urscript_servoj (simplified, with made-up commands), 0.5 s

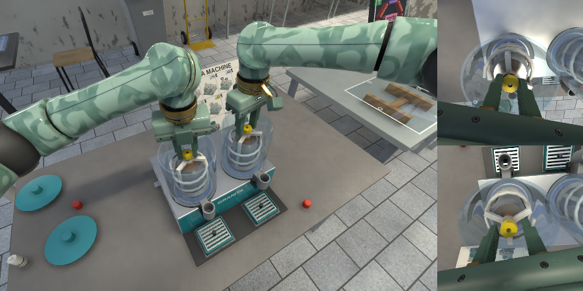R joints 107 15 -108 75 131 -93 46, 550 -74 277, -1 0 -100, -63 78 1, 38. L joints 79 22 -69 101 124 -135 -44, 463 75 277, 0 0 -100, 22 -98 0, 24. Torso joints 316. Base. Head 0 49. Camera 153 0 656, 66 0 -75, 0 -100 0
right: servoj([1.8699, 0.2618, -1.8875, 1.3131, 2.2898, -1.6219, 0.8035])
right: rq_move(167)
left: servoj([1.3737, 0.3860, -1.2054, 1.7645, 2.1712, -2.3513, -0.7634])
left: rq_move(200)
set_torso([0.316])
set_base([0.000, 0.000, 0.0000])
set_head([0.0002, 0.8497])

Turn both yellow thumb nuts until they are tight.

right: servoj([1.7399, 0.2839, -1.6809, 1.3112, 2.1918, -1.8053, -0.1308])
left: servoj([1.5229, 0.4222, -1.3960, 1.7558, 2.1421, -2.1012, 0.1528])
left: rq_move(167)
set_base([0.000, 0.000, -0.0006])
set_head([-0.0014, 0.8495])
